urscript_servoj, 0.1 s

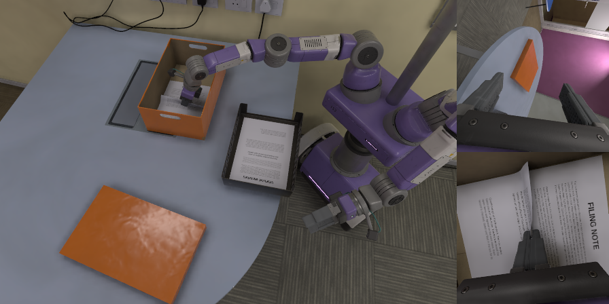R joints 35 75 57 26 94 -68 35, 645 -493 770, 25 -25 -94, -71 -71 0, 2. L joints -6 27 -21 115 -38 -35 -77, 612 224 947, 91 -21 -34, 34 -8 94, 94. Torso joints 110. Camera 926 324 1769, -26 -44 -86, -84 54 -2
servoj([0.6040, 1.3174, 0.9975, 0.4474, 1.6492, -1.1952, 0.6132]) # right
rq_move(250) # right
servoj([-0.1017, 0.4730, -0.3752, 2.0118, -0.6611, -0.6167, -1.3478]) # left
rq_move(0) # left
set_torso([0.110])

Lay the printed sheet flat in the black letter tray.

servoj([0.5982, 1.3208, 0.9976, 0.4336, 1.6503, -1.1993, 0.6054]) # right
rq_move(241) # right
servoj([-0.1024, 0.4736, -0.3751, 2.0106, -0.6604, -0.6153, -1.3479]) # left
